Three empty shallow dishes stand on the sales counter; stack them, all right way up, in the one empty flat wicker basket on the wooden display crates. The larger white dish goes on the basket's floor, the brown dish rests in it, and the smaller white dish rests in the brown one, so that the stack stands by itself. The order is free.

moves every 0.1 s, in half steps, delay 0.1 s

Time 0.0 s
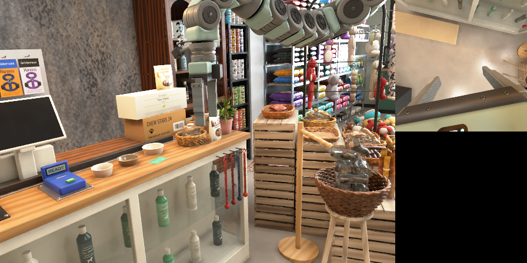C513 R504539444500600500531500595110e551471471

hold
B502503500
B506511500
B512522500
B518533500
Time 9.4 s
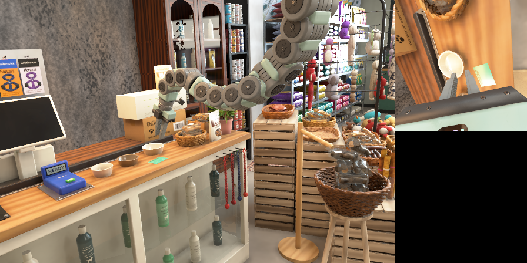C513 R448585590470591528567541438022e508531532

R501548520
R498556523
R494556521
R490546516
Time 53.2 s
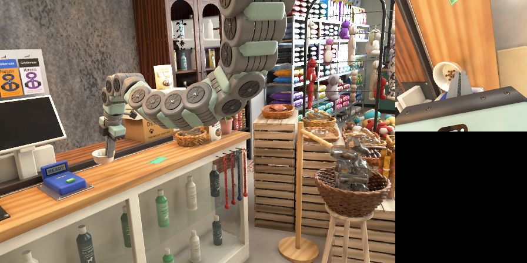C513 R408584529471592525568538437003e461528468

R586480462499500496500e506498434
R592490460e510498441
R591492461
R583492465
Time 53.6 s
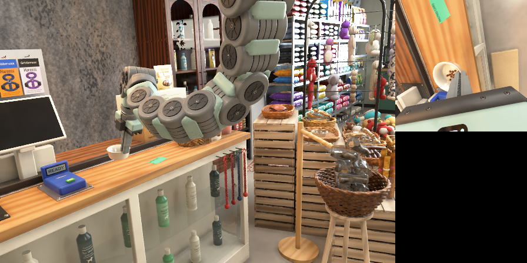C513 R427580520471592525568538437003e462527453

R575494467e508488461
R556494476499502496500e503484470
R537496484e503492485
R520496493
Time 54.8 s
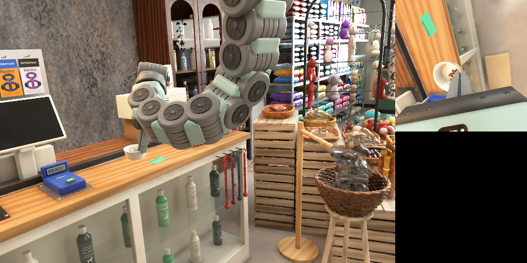C513 R443579515474593525568536436003e465526444

B506484492
B503481491
B498479490
B494476488
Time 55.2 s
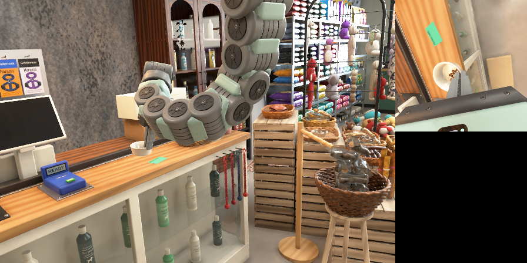C513 R448578525474593525567536435003e468526453

B494472485
B494468483
B494465482
B494461481
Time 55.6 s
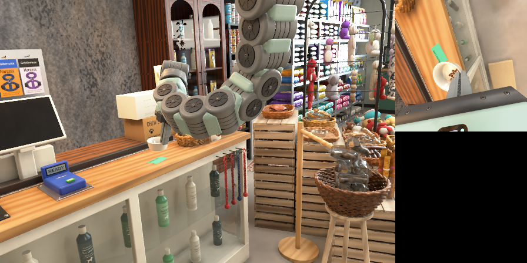C513 R463578540475593526563536432003e478526466

B494458479
B494454478
B495451477
B495448475
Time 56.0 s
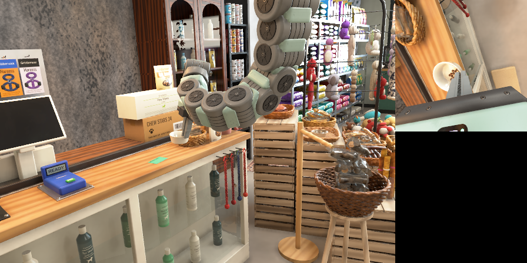C513 R484579561477593528559536427003e494526486

B496445474
B497442473
B498440472
B499438471
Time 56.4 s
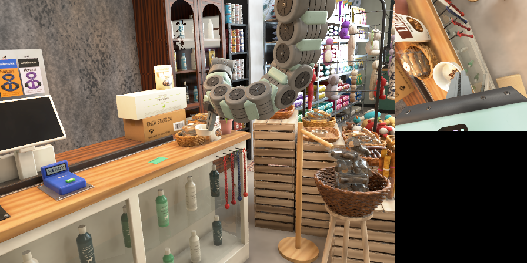C513 R512578588480593530552536423003e515526511

B501435471
B503433470
B504432470
B506432470
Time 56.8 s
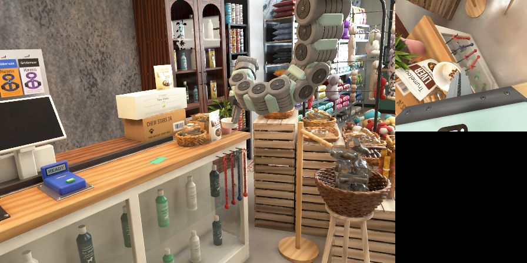C513 R545578617482593532545536418003e541526540

B508431469
B509430469
B511430469
B513431470
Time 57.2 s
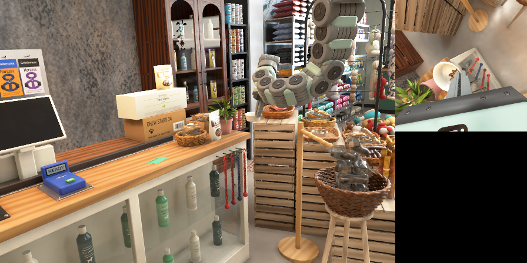C513 R580578647486593533537536414003e569526571

B514431470
B515432470
B517434471
B518436472
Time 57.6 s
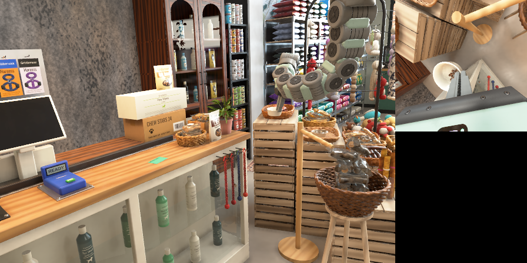C513 R616579676489593534529536411003e597526600

B519438472
B520440473
B521443474
B520446475
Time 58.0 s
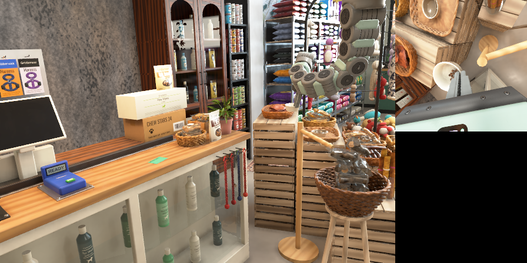C513 R648578701492593535521536409003e625526627

B520449477
B519452478
B518455479
B516458481
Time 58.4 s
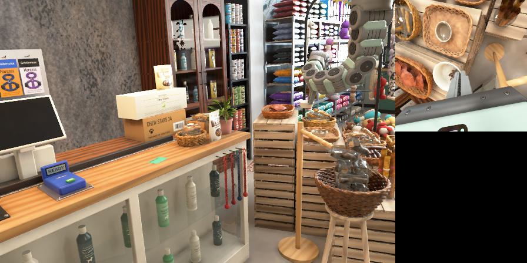C513 R676578721494593536514536408003e648526649

B515462483
B514466484
B512469486
B511473488
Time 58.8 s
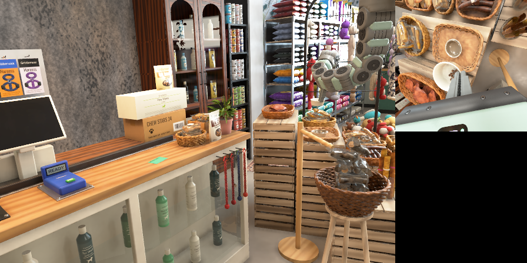C513 R698578734496593536509536407003e667526665

B509477490
B508481491
B506485493
B504490495
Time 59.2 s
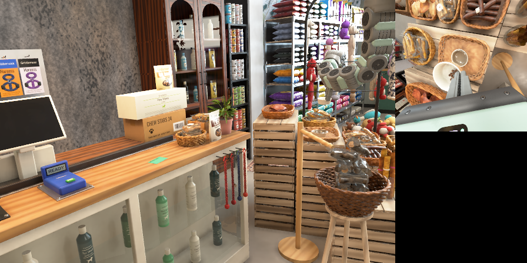C513 R711578741498593536506536407003e679526674

B502494497
hold
hold
hold
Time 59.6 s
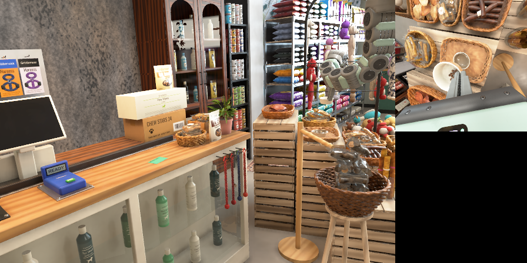C513 R714578742498593536506536407003e682526676

hold
R500502503
R498516507
R497536515497498500500
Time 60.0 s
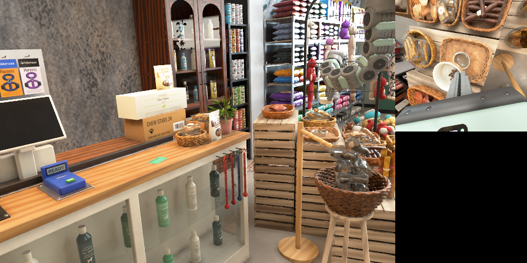C513 R714579743498593536506536407003e682526676

R495558528497496500500
R494574539497496500500
R493588541496496501500e540554516
R493594543498496501500e543556516
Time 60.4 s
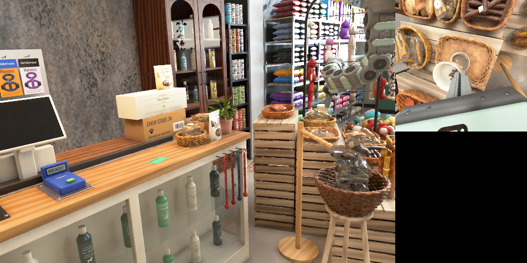C513 R712594749498595531508531405003e686532679

R495596536498496501500e539546514
R492592528500496503500
R496586517
R499580508
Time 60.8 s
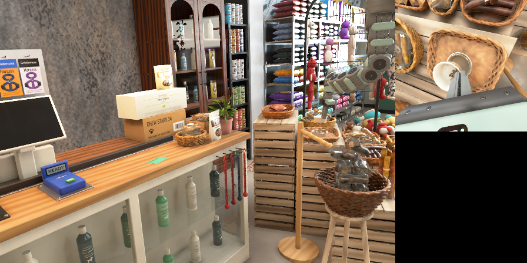C513 R711614757497596528511528405003e695543683

R498564501
R498546501
R501522502
hold
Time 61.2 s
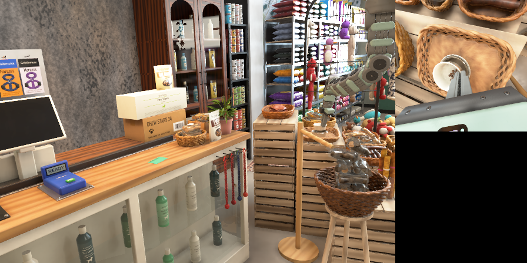C513 R711628757496596529511529405003e700550682

R500498503500500500500
hold
hold
hold
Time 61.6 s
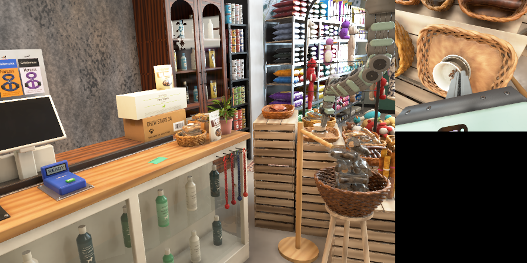C513 R711628757496596529511529405003e700550683

R499510498
R499522498
R500528497
R502526499
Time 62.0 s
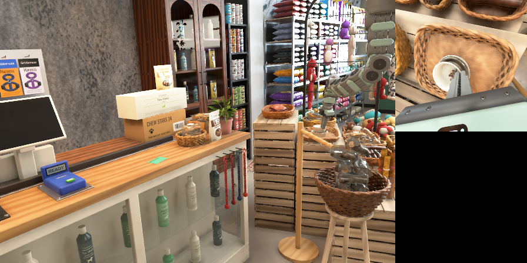C513 R711631757496596528511529405003e701552683

R500524500
R500522500502498499500
R500514500
hold
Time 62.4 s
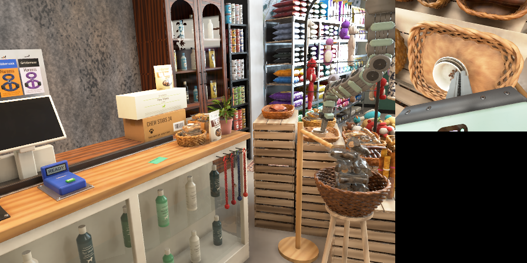C513 R711636757497596529512529405003e703554682

hold
R500502500498500501512
hold
hold
hold
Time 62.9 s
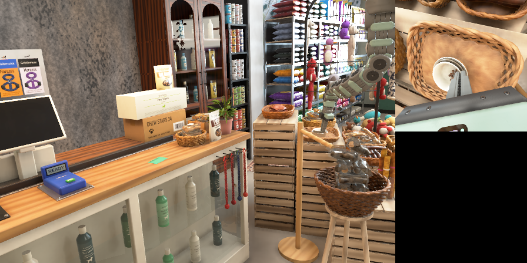C513 R711636757496596528512528405003e703554683

hold
hold
R500490497500500500507
R499472493
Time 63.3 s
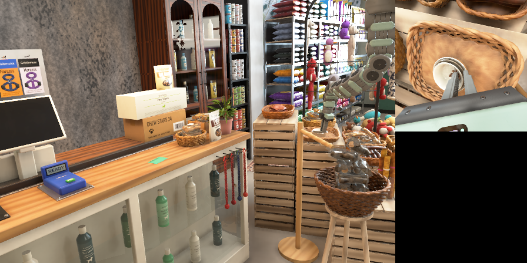C513 R711636757496596528512529405015e703554683

R499450487503500500500
R504428480504502499500e458470479
R505416469506504500500e451460474
R502408466508506501500e447460467
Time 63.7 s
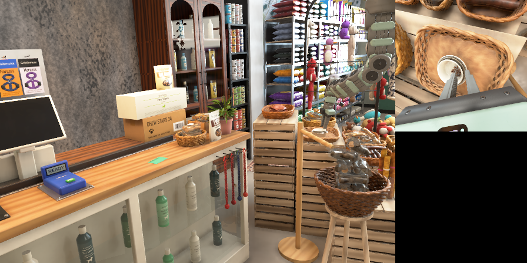C513 R711626754496595530511531405022e697551679

R504408462510506499500
R505414466511506498500
R503430470510506499500
R503448479506504500500
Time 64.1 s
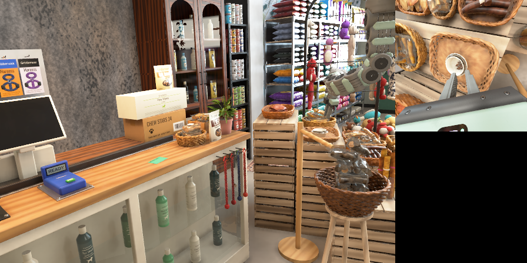C513 R712606746496592539507539408022e687543670

R504468489503502500500
hold
hold
hold
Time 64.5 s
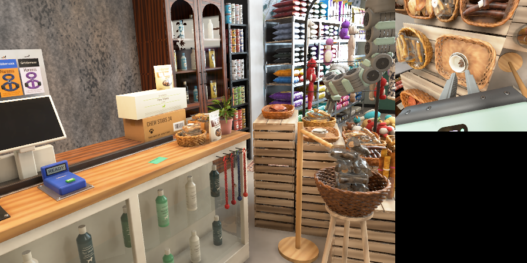C513 R713598743496590542505543410022e684540667

hold
hold
hold
hold
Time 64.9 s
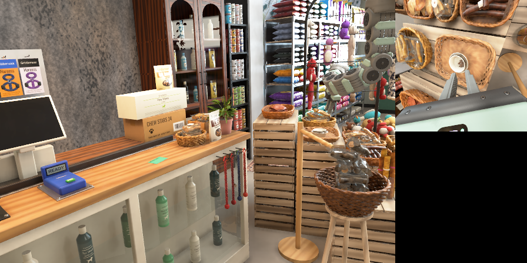C513 R713598743497591542505542409022e684540667

hold
hold
hold
hold
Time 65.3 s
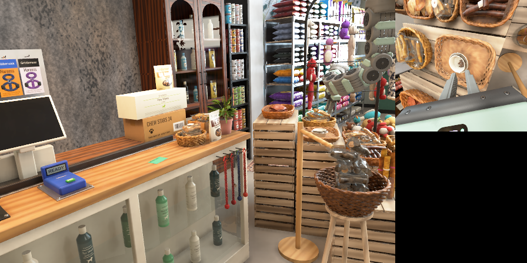C513 R713598743497591542505542409022e684540667

done
